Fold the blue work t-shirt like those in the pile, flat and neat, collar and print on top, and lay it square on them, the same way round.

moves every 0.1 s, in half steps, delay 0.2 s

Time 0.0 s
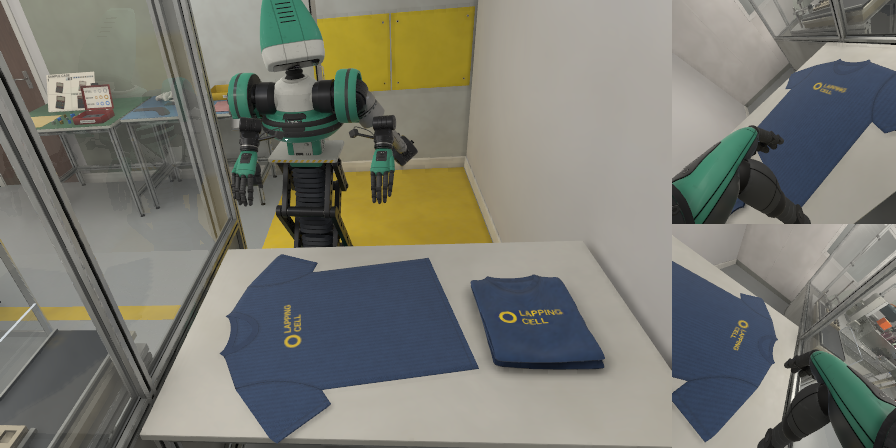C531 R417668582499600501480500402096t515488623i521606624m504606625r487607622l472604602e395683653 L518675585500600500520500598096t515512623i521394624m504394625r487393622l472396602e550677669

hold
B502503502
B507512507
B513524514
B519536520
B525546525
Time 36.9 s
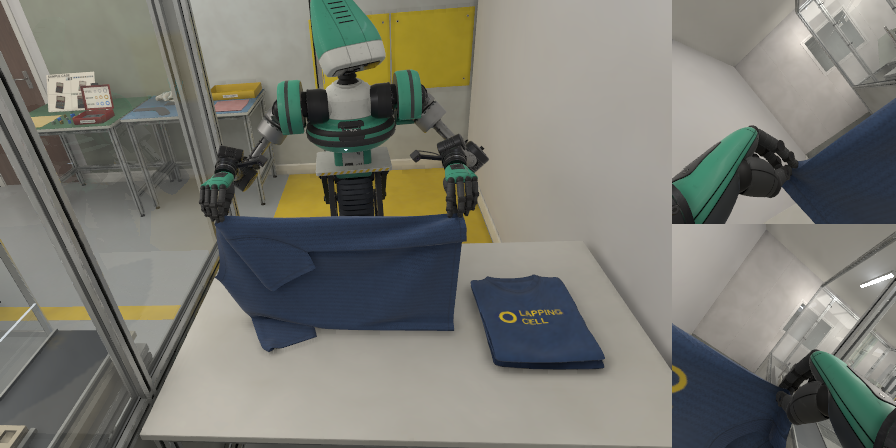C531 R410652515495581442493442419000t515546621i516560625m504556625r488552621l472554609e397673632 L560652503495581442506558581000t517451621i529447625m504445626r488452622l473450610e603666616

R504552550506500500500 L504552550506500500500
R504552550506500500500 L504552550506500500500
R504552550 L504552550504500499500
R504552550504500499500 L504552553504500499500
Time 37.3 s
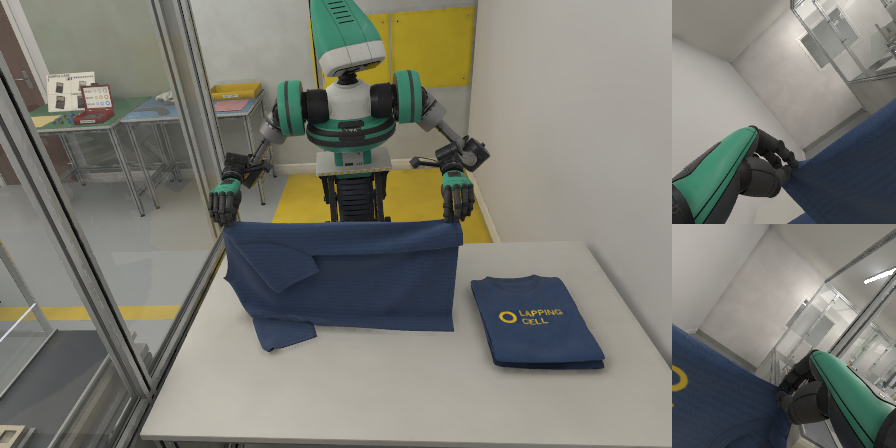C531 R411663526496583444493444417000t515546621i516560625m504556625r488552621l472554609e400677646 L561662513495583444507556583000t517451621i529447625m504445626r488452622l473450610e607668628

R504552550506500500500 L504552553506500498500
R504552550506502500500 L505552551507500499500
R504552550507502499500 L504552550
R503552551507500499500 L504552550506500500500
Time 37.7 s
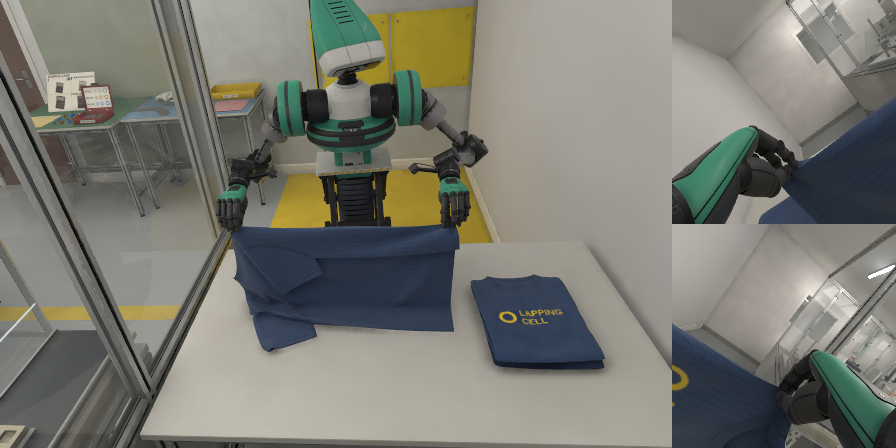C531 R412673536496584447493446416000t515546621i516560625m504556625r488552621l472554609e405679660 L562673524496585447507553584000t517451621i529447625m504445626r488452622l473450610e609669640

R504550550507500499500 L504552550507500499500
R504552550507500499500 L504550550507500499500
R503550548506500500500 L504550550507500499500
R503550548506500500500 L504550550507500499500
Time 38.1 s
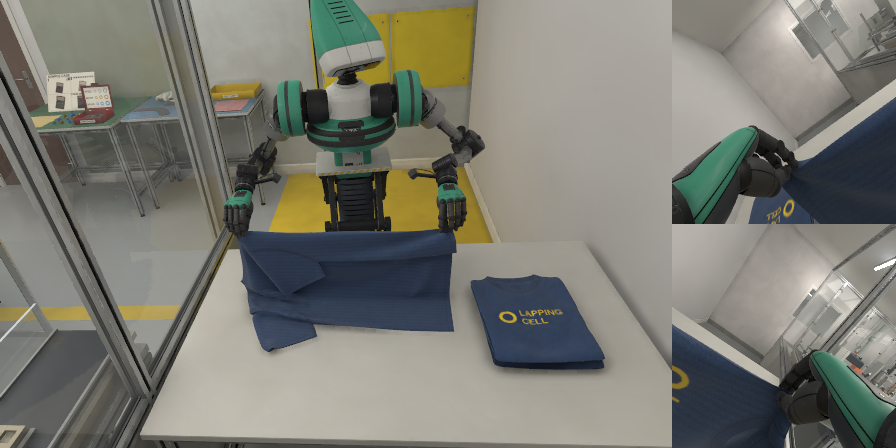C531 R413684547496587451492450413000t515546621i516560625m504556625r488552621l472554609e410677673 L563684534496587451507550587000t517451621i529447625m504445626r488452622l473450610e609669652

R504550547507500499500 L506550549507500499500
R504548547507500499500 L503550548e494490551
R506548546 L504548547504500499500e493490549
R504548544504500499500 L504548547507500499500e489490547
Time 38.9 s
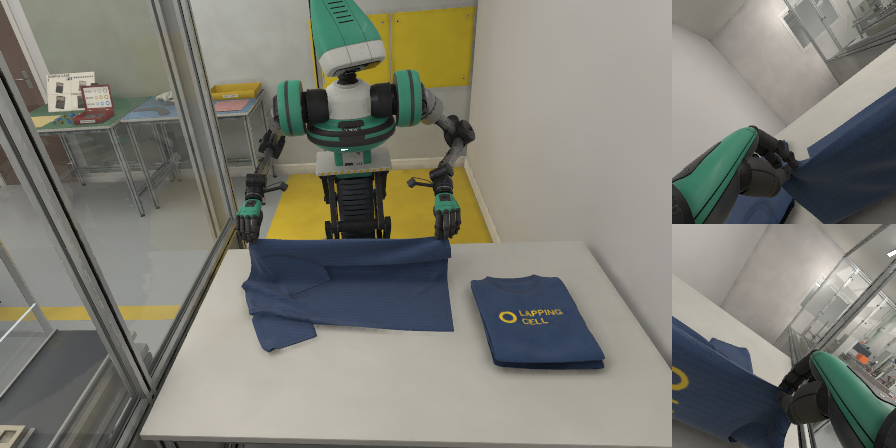C531 R414704566497591458492458410000t515546621i516560625m504556625r488552621l472554609e418668693 L565704554497591458508542590000t517451621i529447625m504445626r488452622l473450610e605666673

R505540541 L505542541506500500500
R503540540504500499500 L505540541507500499500
R503540540504500499500 L505540541
R502538538504500499500 L503538540504500499500
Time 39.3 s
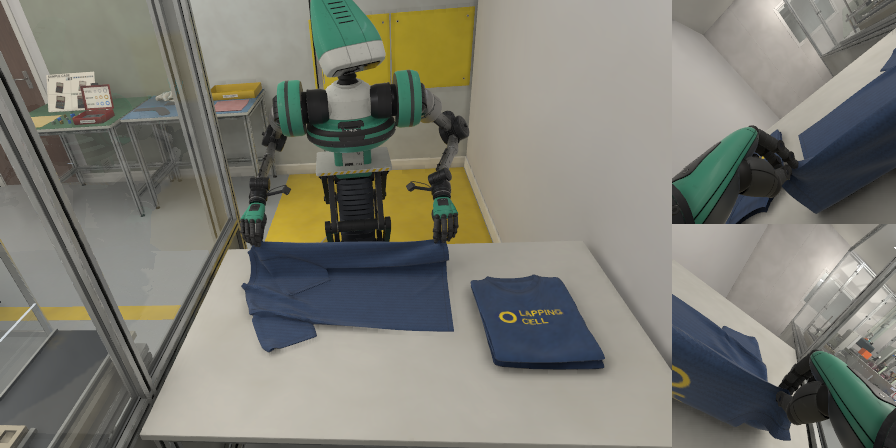C531 R415713575497592461492460409000t515546621i516560625m504556625r488552621l472554609e421663699 L566712563497592461508539592000t517451621i529447625m504445626r488452622l473450610e601664681

R502536538504500499500 L502536538
R502534536504500499500 L503532537503500500500
R504532534503500500500 L503532537503500500500
R502530533503500500500 L504530534
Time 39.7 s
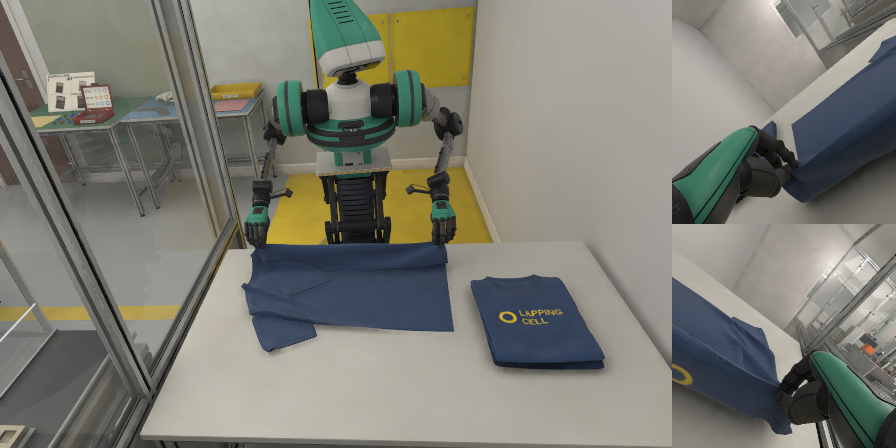C531 R416719582498593463492463408000t515546621i516560625m504556625r488552621l472554609e422659702 L566719570497593463508537592000t517451621i529447625m504445626r488452622l473450610e598663687

R502528533503500500500 L502530533503502500500
R502526530 L502528530
R501526528503500500500 L501526528503500500500
R501524526 L503522527
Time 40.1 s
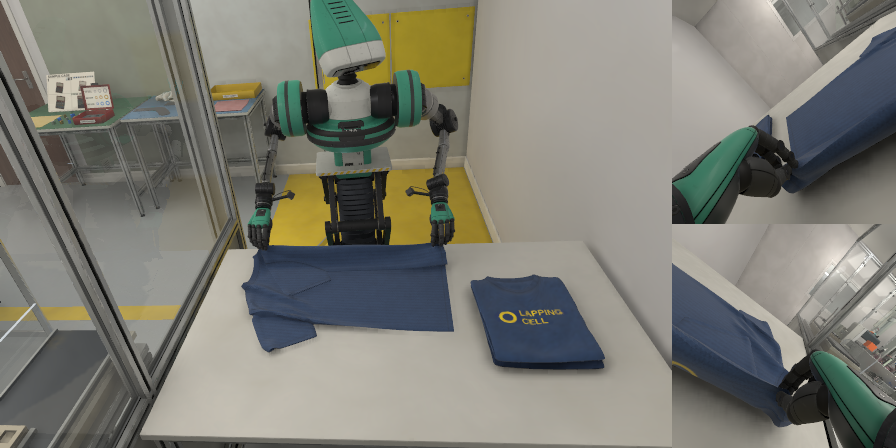C531 R416725589498593464492464407000t515546621i516560625m504556625r488552621l472554609e424656705 L567725577497593464508536593000t517450621i529447625m504445626r488452622l473450610e595661692

R501520523 L503518524503500500500
R502512514 L502512514
L500506506
R500500500
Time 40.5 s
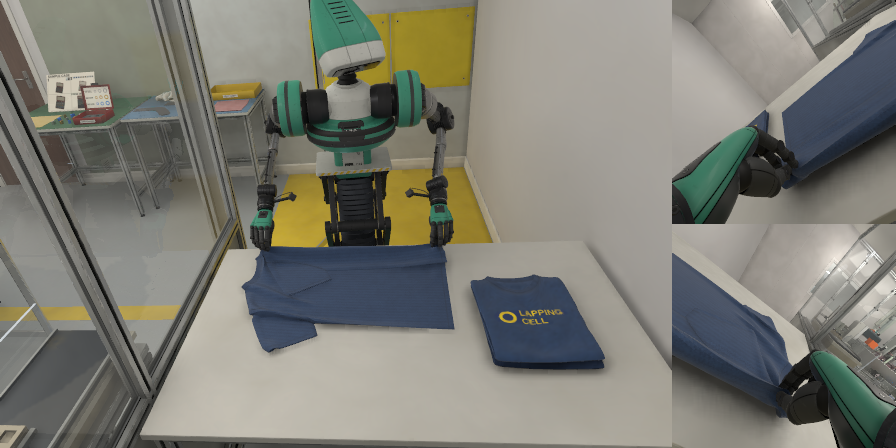C531 R417730595498594465492465407000t515546621i516560625m504556625r488552621l472554609e424653707 L567730582497594466508534594000t517450621i529447625m504445626r488452622l473450610e592659696

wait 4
R500500500
hold
R500502503503500500500 L501500501
R501504507 L501504507
R501508513503502500500 L502506511
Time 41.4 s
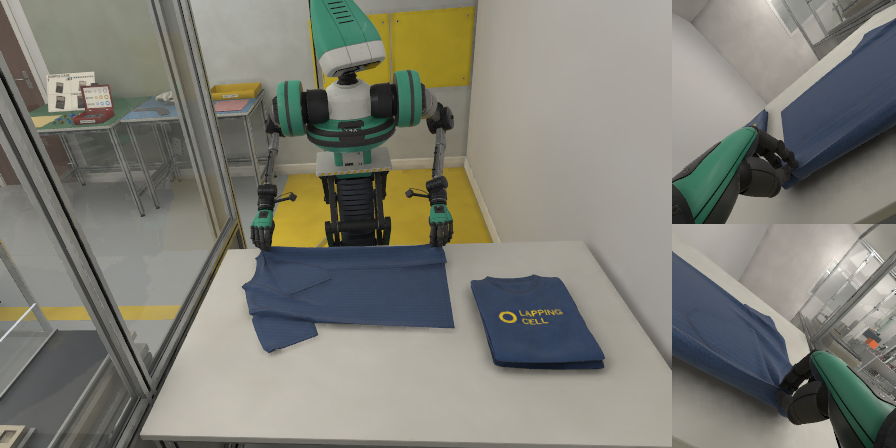C531 R417730595498594465492465407000t515546621i516560625m504556625r488552621l472554609e424653707 L567730582497594466508534594000t517451621i529447625m504445626r488452622l473450610e591659696

R500512516504502499500e515500505 L502510514501500499500
R502512517504500499500e524502506 L502510514
R502512517506500500500e524502506 L500512516503500500500
R502514517506500500500e522502504 L500512516
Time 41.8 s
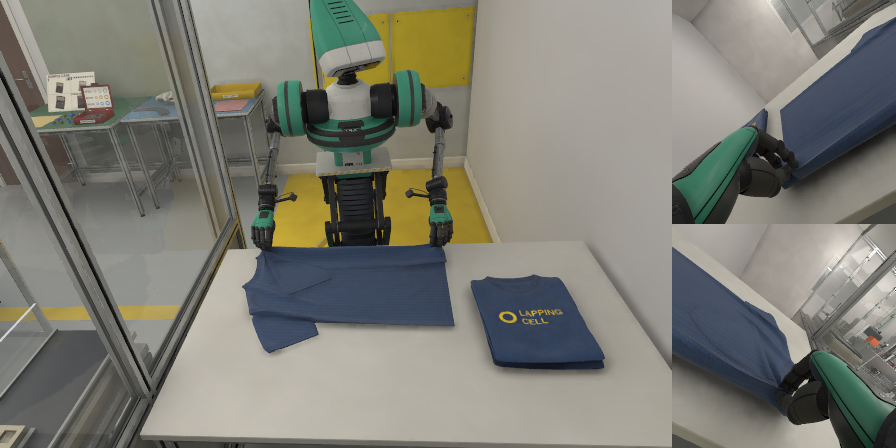C531 R417732597498595468491468406000t515546621i516560625m504556625r488552621l472554609e427653708 L568732585498594467508533594000t517450621i529447625m504445626r488452622l473450610e590658698

R502514517507500499500e518502503 L502514514503500500500
R502512514e513500502 L502512511
R501510513504500499500e507500502 L501512510503500500500
R499508508504500499500e504500502 L501508507
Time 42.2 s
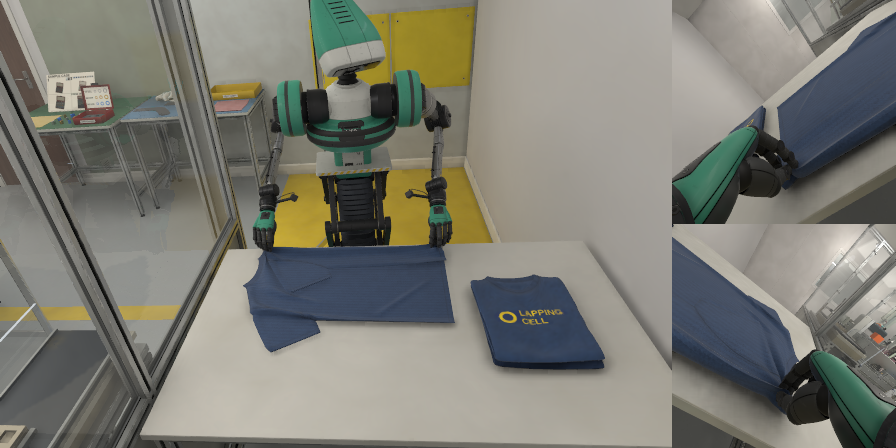C531 R418735601498596472491472404000t515546621i516560625m504556625r488552621l472554609e431653709 L568734588497595468508532594000t517450621i529447625m504445626r488452622l473450610e589658699

Re503502500 L500504503501500499500
hold
R500500500 L500500500
hold
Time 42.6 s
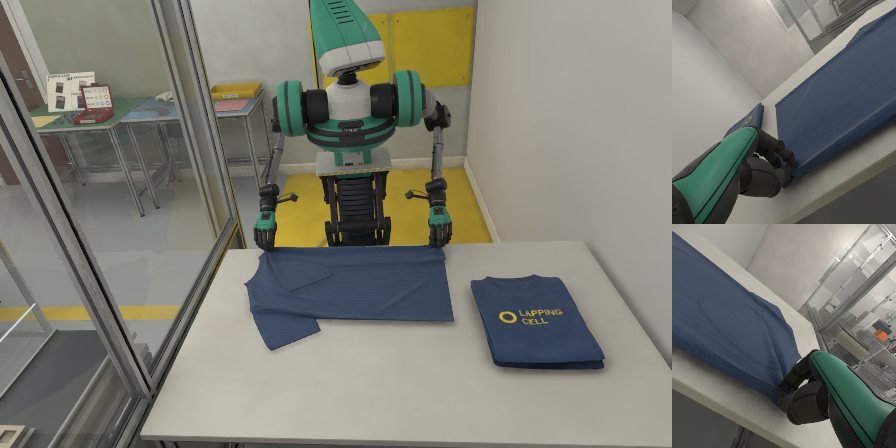C531 R418736603499597474491474404000t515546621i516560625m504556625r488552621l472554609e431653709 L568736589498595469508531595000t517450621i529447625m504445626r488452622l473450610e589658699

hold
Rt504523488i503480493m500492496r500502501l500501500 Lt502478487i491514493m500509495r499498500l499498500
Rt502506496i503490496m500500498r499508501l499507501 Lt500496497i492504497m500500498r499492501l498492500
Rt500486502i503503499m500508500r500513500l500513500 Lt499517503i493489500m500489500r499480502l499485500
Rt499479503i503509500m501513500l501515500 Lt500526504i496486500m501487500r500484500l500483500
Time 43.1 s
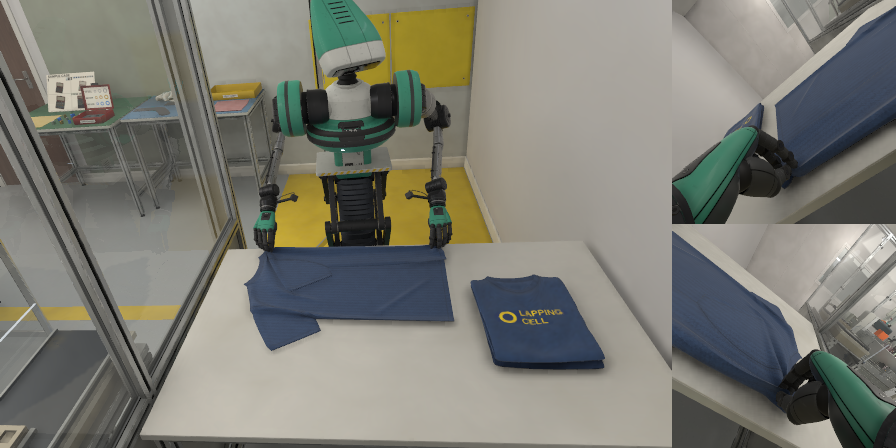C531 R418736603499597474491474404000t516546621i517560625m503557625r488555622l472556610e431653709 L568736589498595469508531595000t515450620i526445626m503444625r487449622l472447610e589658699

Rt498477503i503511501m500512501r500509500 Lt502528504i497486500m500488500r501492499l501489500
Rt499488502i502507501m500506501r500506500 Lt500514501i499492500m500494500r501495499l501493499
R500500500t500496500m500501500 Lt500504500i500498500m500499500
Rt500501500r500502500 Lt500499500
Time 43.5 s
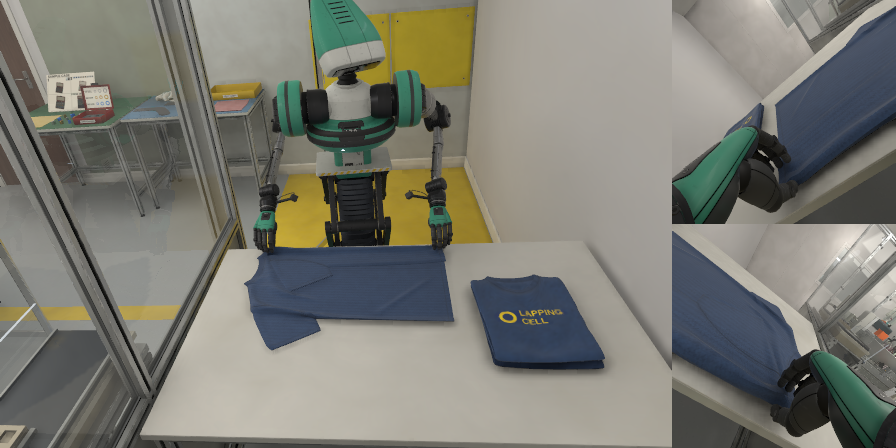C531 R418736603499597474491474404029t515525624i521569625m504569625r487567622l473571610e431653709 L568736589498595469508531595030t515476624i521431625m504430625r487434622l472431610e589658699

R499494501501500501500t500499500i500502500m500501500r500503500l500503500e513500502 L500494500501500501500t500501500i500499500m500499500r500497500l500497500
R499484501503500500500e532504503 L501484501503500500500t500501500
R499472501506500500500t500496500i500504500m500504500r500504500l500504500e544504504 L503474503506500500500t500504500i500496500m500496500r500496500l500495500
R500464500507498499500r500503500e539502505 L505468503507500499500t500503500
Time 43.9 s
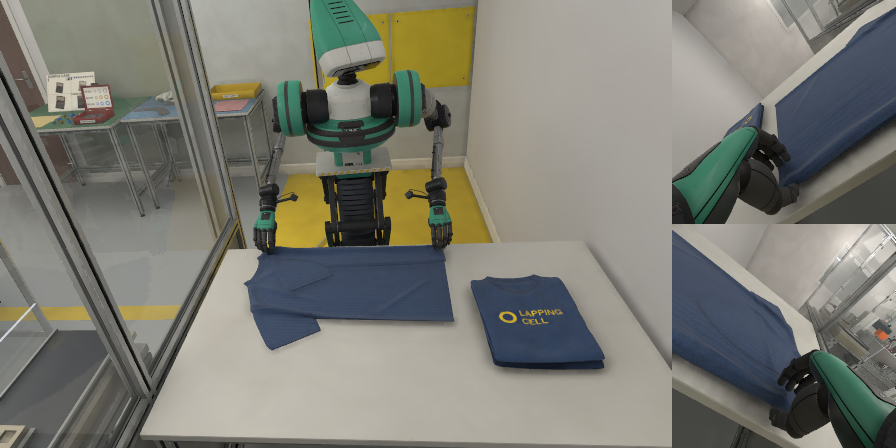C531 R417735603498597475491475404033t515523624i521571625m504570625r487571622l473573610e434653709 L568734589498595470508530595033t515477624i521429625m504429625r488429622l472427609e590657699

R497458500507498499500t500496500i500504500m500504500r500504500l500504500 L506460500509500498500t500504500i500496500m500496500r500496500l500496500
R499458499507500499500 L503458497510500499500
R499456496507500499500t500497500i500503500m500503500r500503500l500503500 L502454493510500499500t500503500i500497500m500497500r500497500l500497500
R498454491507500499500 L501456492510500499500
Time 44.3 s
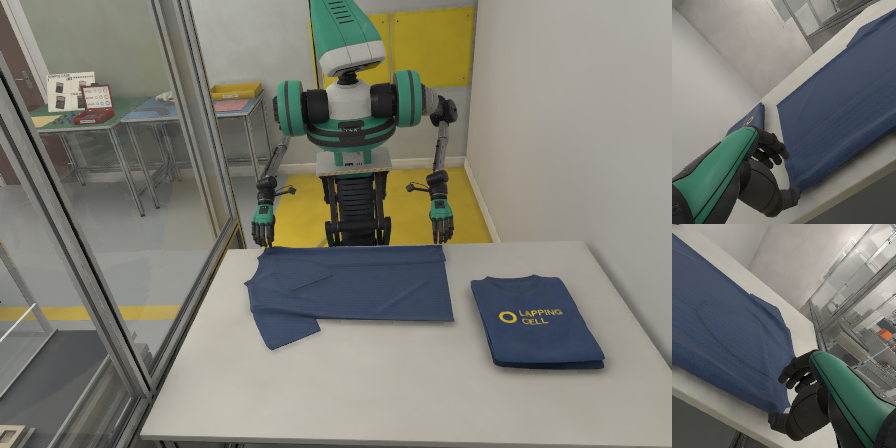C531 R417727603499598480492480402041t515519624i521575625m504575625r487576622l472578610e441653710 L569727590498597476508524597042t515481624i521425625m504425625r488424622l472422609e597651698

R498456489506500500500t501497500i500502500m500503500r500503500l500503500 L502456490510500499500t500503500i500498500m500497500r500497500l500498500e541474477
R497460487504500499500r500502500 L501460489510500499500
R497472487t500498500i500502500m500502500r500502500 L499470490507500499500t500502500i500498500m500498500r500498500l500498500
R498486491 L500486494
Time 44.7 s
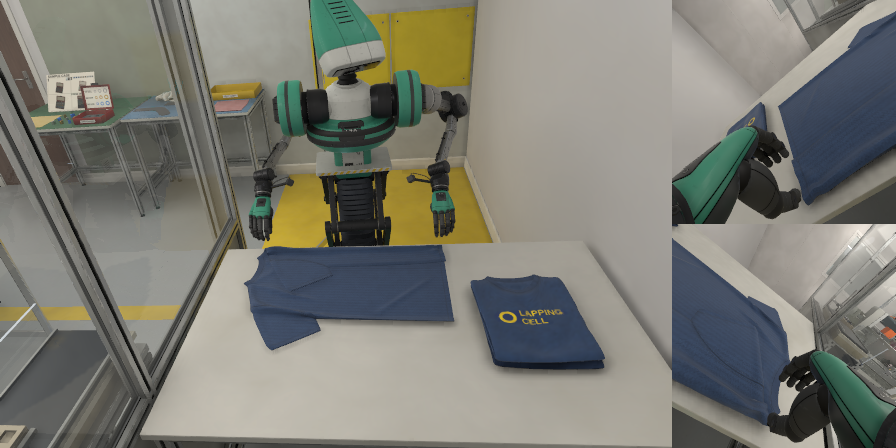C531 R417719601499599484491484402047t515516624i521578625m504578625r487579622l472581610e442654709 L569718588498598483508517598047t515484624i521422625m504422625r488421622l472420609e605646693

Rt500499500m500501500 Lt500501500
L500500500
hold
hold
hold
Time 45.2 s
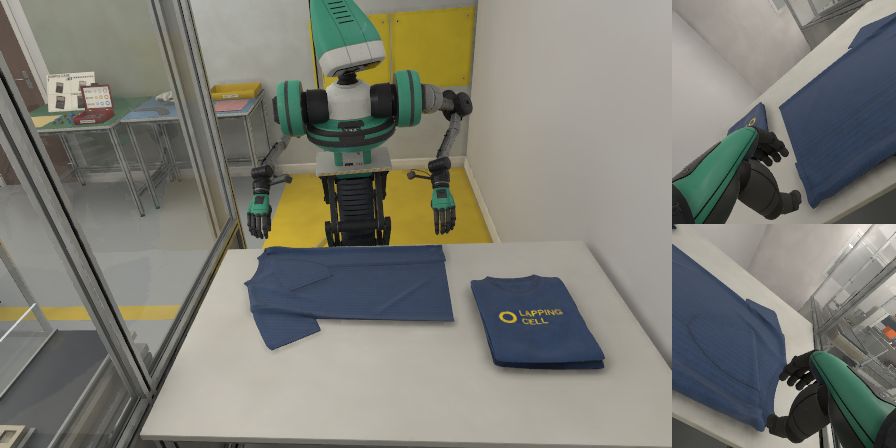C531 R416717600500599484491484402049t515515624i521579625m504579625r487579622l472581610e442655709 L569716588499599484509516598050t515485624i521421625m504421625r488421622l472418609e607645692

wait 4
R503498482503500500500 L498498486
R507496462 L496498469503500500500t500499500i500501500m500501500r500501500l500501500
R510494445503500500500 L496498456
R512494438506500500500m500499500e475558453 L496496450504500499500
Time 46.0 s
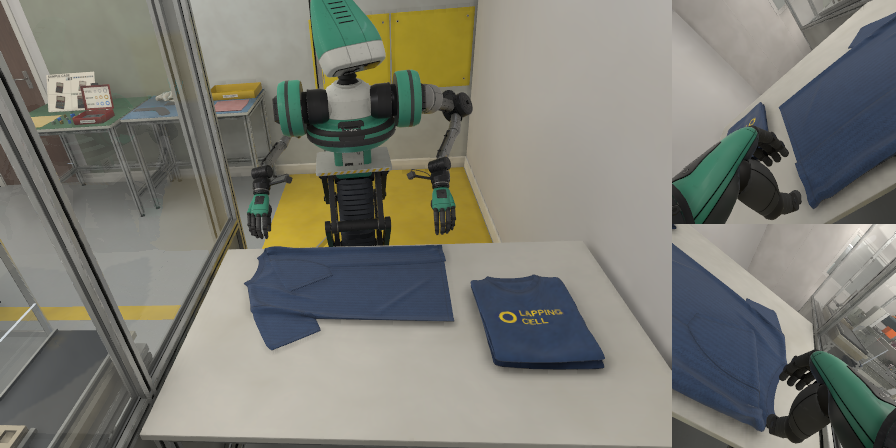C531 R417717598500599485491485402049t515515624i521579625m504579625r487579622l472581610e442659706 L569716586499599484509516598050t515485624i521421625m504421625r488421622l472418609e608647689

R514494431e449554449 L496498447
R514494429504500502500t500501500i500499500r500499500e431548443 L493496444504498502500r500501500l500501500
R514496426504500499500e423546432 L492498440506498500500t500495500i500503500m500502500
R515494420504498499500l500499500e437548420 L491494436t500498500i500502500r500502500l500502500
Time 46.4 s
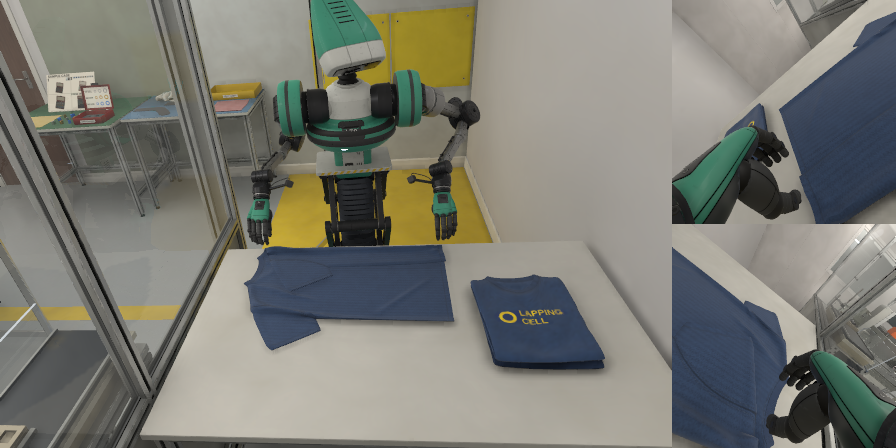C531 R419716585499599488491488401049t515515624i521579625m504579625r487579622l472581610e433671696 L568716576499599487509513599048t515485624i521422625m504422625r488421622l472419609e613653676

R515496414506498500500e460552407 L494496433504500499500t500495500i500503500e506532428
R515496412506500500500t500501500r500499500e478552399 L493498432506500500500t500501500i500501500r500502500l501502500
R517496410i500499500m500499500 L493498429506500500500t500501500m500501500
R517496408503500500500 L493498429506500500500t500501500l500502500
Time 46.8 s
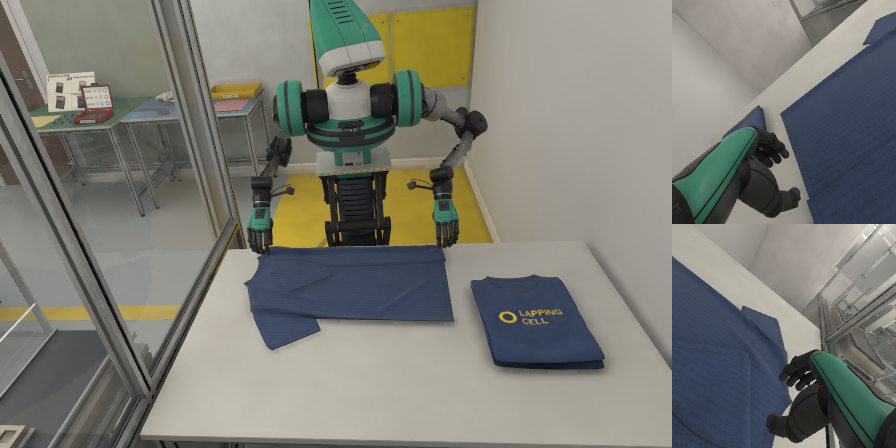C531 R422715569499600492492492401048t515515624i521578625m504578625r487579622l472580610e423681677 L566716563500600491508509599042t515481624i521425625m504424625r488423622l472421609e615660661

R517496408506500500500 L493496429504500502500t500495500i500503500m500501500l500501500
R516498406506500500500r500499500l500499500 L492498427504500502500t500498500i500501500m500502500r500501500l500501500
R516500406504500499500t500505500i500497500m500499500 L492500427503500500500t500496500i500503500
R516500406503500500500t500501500i500499500r500499500 L493502429503498500500t500501500i500501500m500501500r500502500l500501500
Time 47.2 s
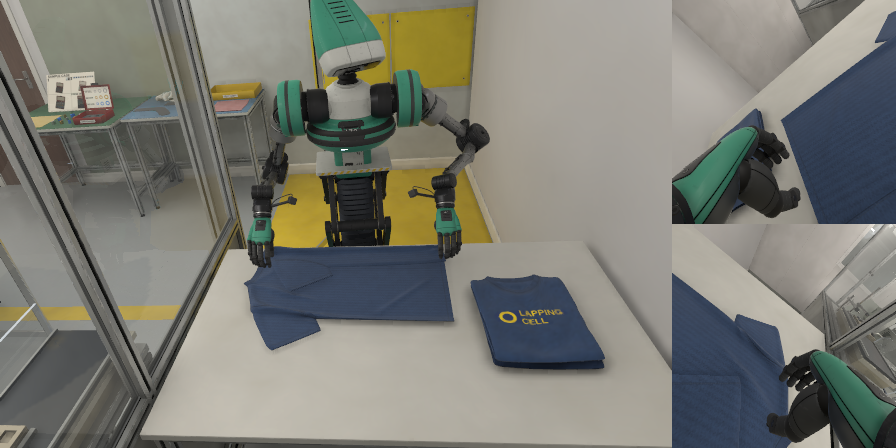C531 R425715550500600496492496400046t515516624i521577625m504578625r487578622l472580610e422688655 L565716549499600495508505600039t515480624i521426625m504425625r488424622l472423609e611667646

R515504409t500504500i500497500m500498500l500499500 L493506432i499500500m500501500
R514510410500500500500t500499500i499500500m500499500r500499500 L491512433500500500500t500501500i500499500l500501500
R514516413501498499500 L493518434
R514520413t500499500r500499500l500499500 L494520436500500500500r500501500l500501500
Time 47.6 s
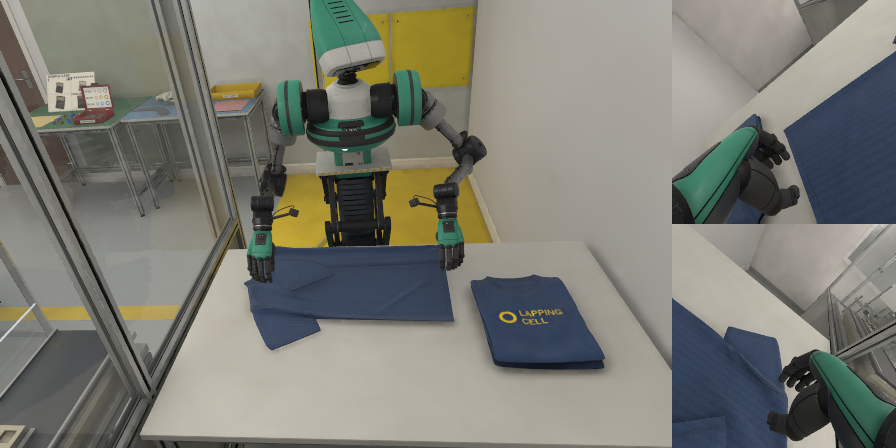C531 R428716531499600498491498400041t515519624i521575625m504576625r487577622l472579610e423688635 L563717534499600498508502600038t515480624i521427625m504426625r488426622l472424609e604672633

R512526417500500500500 L494522439t500495500i500503500m500501500
R513528421t500501500i501499500r500499500 L494524442501500499500t500499500i500501500l500501500
R511530428m500499500 L492524446t500496500i500503500m500502500
R511530431499500499500l500499500 L495524449t500501500i501500500m500501500r500501500l500501500
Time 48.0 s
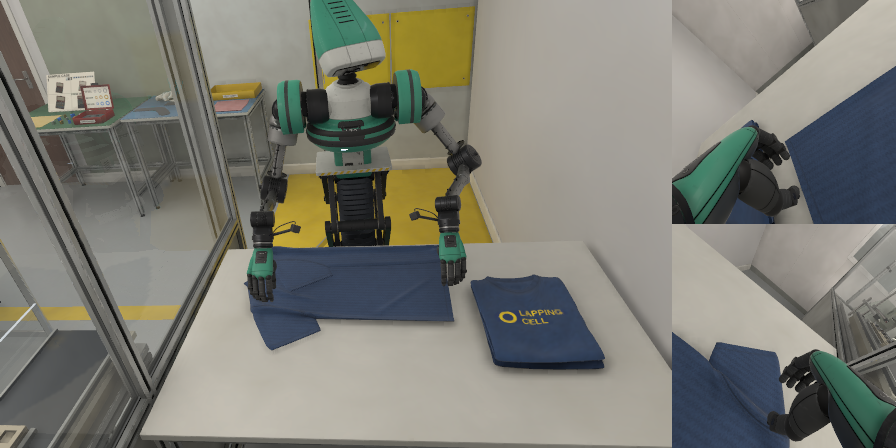C531 R431721513500600500492500400042t515518624i520576625m504576625r487576622l472578610e427685618 L561722521499600499508501600035t515478624i521428625m504427625r488427622l472425609e597674622

R510528435 L494524454500500500500i500499500
R509526441500500500500 L495522459t500501500i500499500
R509524450e509470450 L495520461
R508522458e501470459 L496518469
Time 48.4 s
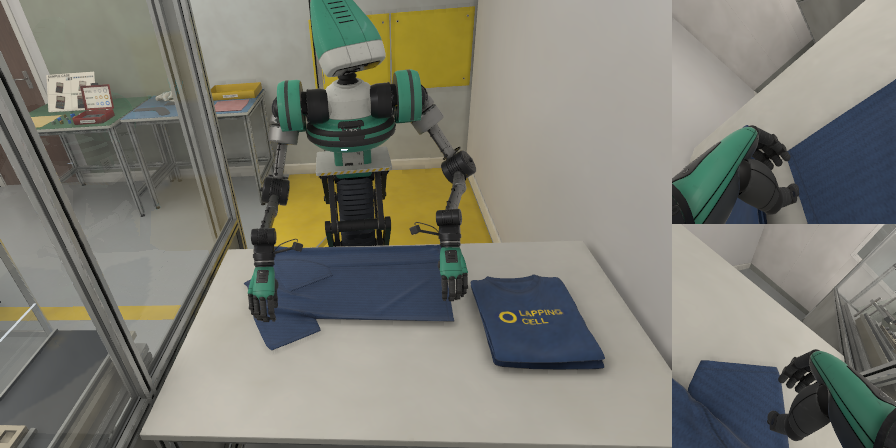C531 R432727499500600501492501400041t515519624i521575625m504575625r488575622l472577610e431679606 L560727511500600500509500600034t515478624i521428625m504428625r488428622l472426609e590675614

R503514476e497482476 L498508480500498500500
hold
hold
hold
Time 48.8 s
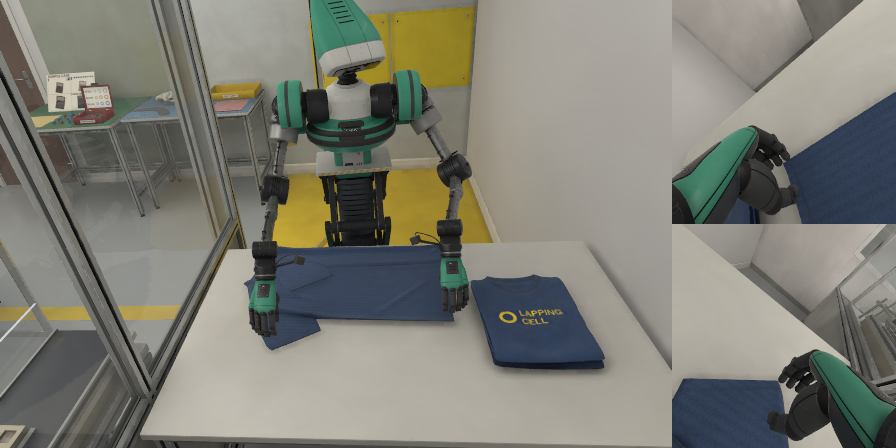C531 R433730492500600501492501400041t515519624i521575625m504575625r488575622l472577610e431674600 L559729505500600500508500600035t515478624i521428625m504428625r488428622l472426609e587674610

L501500501
hold
L500502500
hold
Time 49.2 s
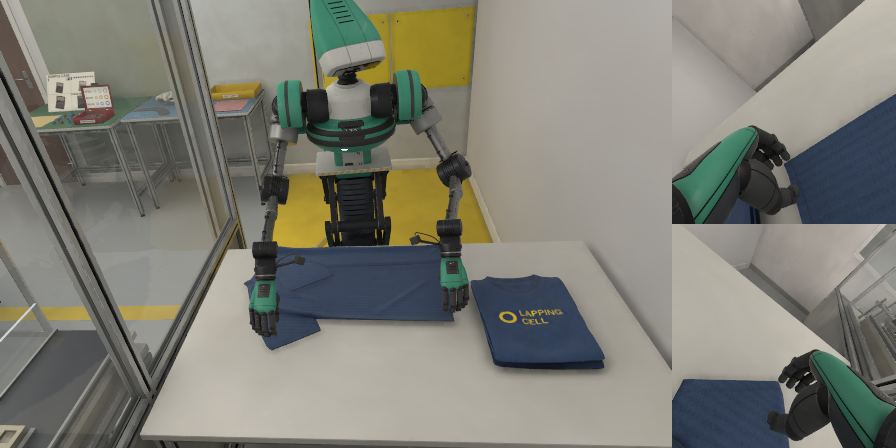C531 R434730492500600501492501400041t515519624i521575625m504575625r488575622l472577610e431675600 L559729505500600500508500600035t515478624i521428625m504428625r488428622l472426609e587674610

hold
L501500501
R500500500
hold
R500502500 L499502499
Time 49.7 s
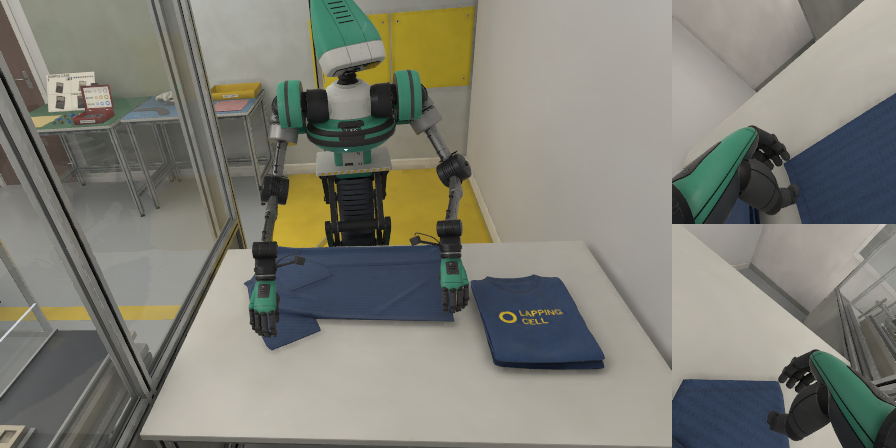C531 R434731492500600501492500400041t515519624i521575625m504575625r488575622l472577610e431675600 L560730505500600500508500600035t515478624i521428625m504428625r488428622l472426609e587674610

R500510500 L497510497
R501518499 L497516497
R501522499 L496520496
R503522497 L496522493
R503524500 L496524493
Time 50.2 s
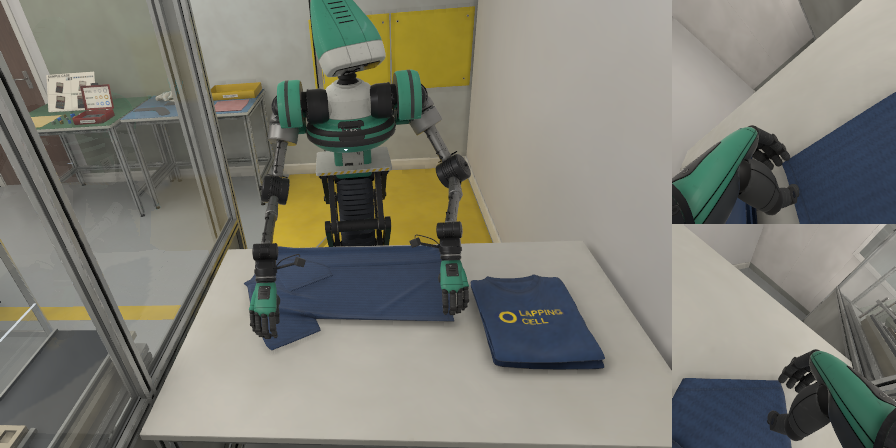C531 R434733492500600501492501400041t515519624i521575625m504575625r488575622l472577610e431674599 L559732505500600500508500600035t515478624i521428625m504428625r488428622l472426609e586675609

R503522500e496496496 L498522494
R501520499e490494495 L497520497
R499514499e492494494 L497512497
L499506499
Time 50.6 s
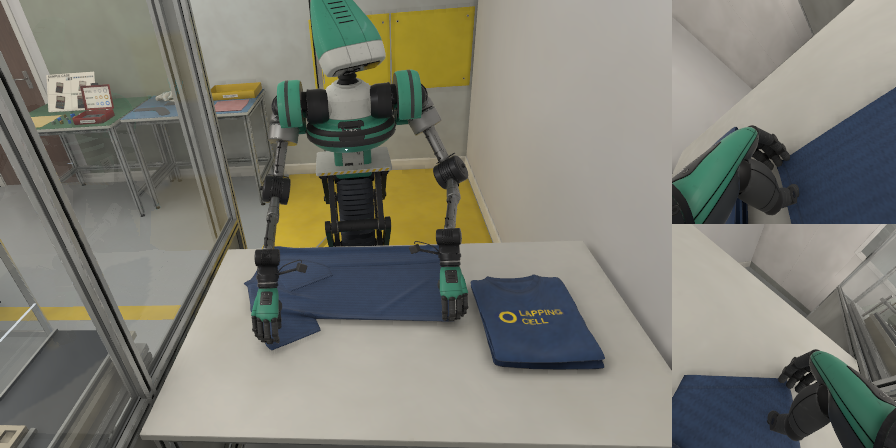C531 R434737492500600501492501400041t515519624i521575625m504575625r488575622l472577610e432674599 L559737503500600500508500600035t515478624i521428625m504428625r488428622l472426609e583675608

hold
hold
hold
R500502500 L501502501
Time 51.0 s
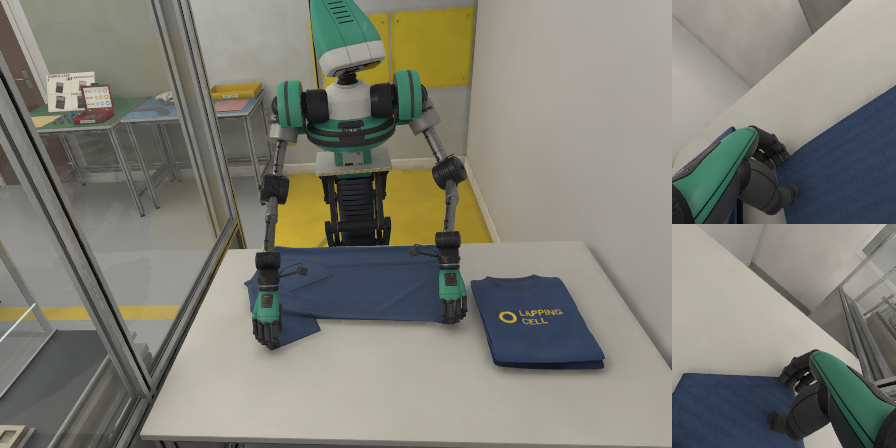C531 R434739492500600501492500400041t515519624i521575625m504575625r488575622l472577610e431673598 L558738503500600500508500600035t515478624i521428625m504428625r488428622l472426609e583675607

R500504500 L500504500
hold
hold
hold
R500502500 L501504501
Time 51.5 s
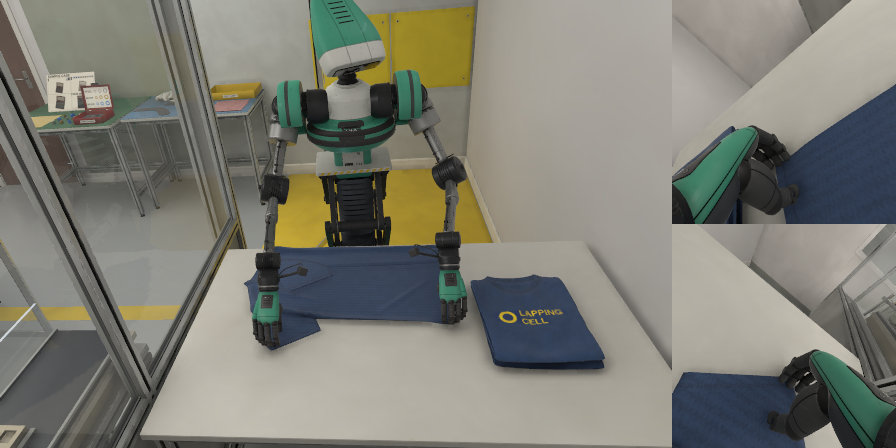C531 R434740492500600500492500400041t515519624i521575625m504575625r488575622l472577610e431673598 L558739503500600500508500600034t515478624i521428625m504429625r488428622l472426609e582675607

R500504500 L501506501
R500504500
L500506500i500501500
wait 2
Ri499500500
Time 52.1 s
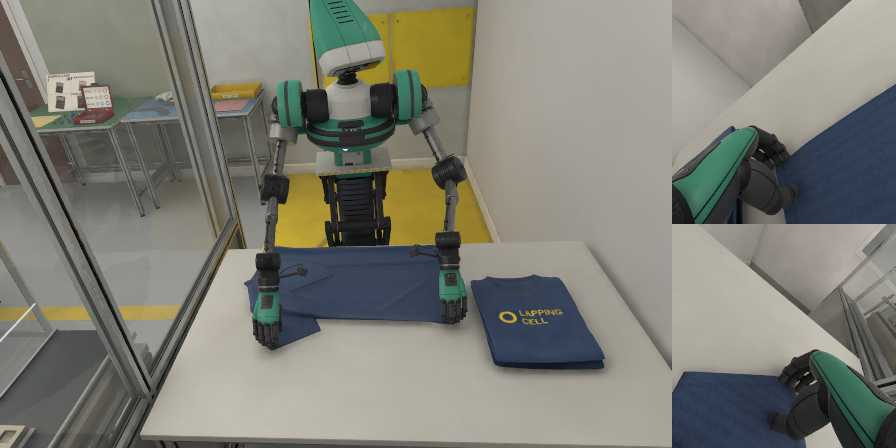C531 R434740492500600500492500400041t515519624i521575625m504575625r488575622l472577610e431673598 L558739503500600500508500600034t515478624i521429625m504429625r488428622l472426609e582675607

hold
R500502500t499500500
R500504500
R500506500m500499500
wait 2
Rt500504500i500498500m500499500r500495500l500496500 Lt500497500i500502500r500505500l500505500
Rt501512498i500493499m500497499r500494500l500494500 Lt501490498i500505499m500502499r500506500l500507500
Rt502521495i500489498m500495499r500494500 Lt501484496i500508498m500504499
Ri500490498m500494499r500496500l500496500 Lt501485496i500508498m500505499r500503500
